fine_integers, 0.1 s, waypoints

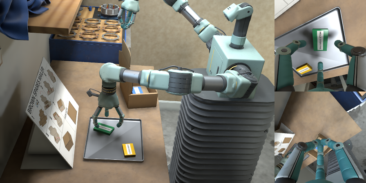R 553 -229 1160, 26 6 -96, -95 -19 -26, 0, tips 0 -6 146, 7 5 147, -7 5 147. L 618 263 909, 0 0 -100, 10 -100 0, 86, tips 0 52 147, 44 -25 147, -44 -25 146. Base. Camera 618 1448 1787, -8 -85 -52, -100 5 8
55337,-22944,116006,-22646,18485,-2418,0,0,-594,14601,691,509,14685,-727,488,14653,61842,26272,90905,-31369,-1499,-6,8642,0,5155,14664,4422,-2533,14652,-4444,-2526,14610,0,0,0

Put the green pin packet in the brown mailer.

55315,-22974,116009,-22516,18631,-2441,27,0,-387,14501,297,396,14493,-323,370,14459,61925,26332,88518,-31365,-1634,31,6304,0,3924,14665,3322,-1933,14652,-3344,-1926,14610,9,-3,1
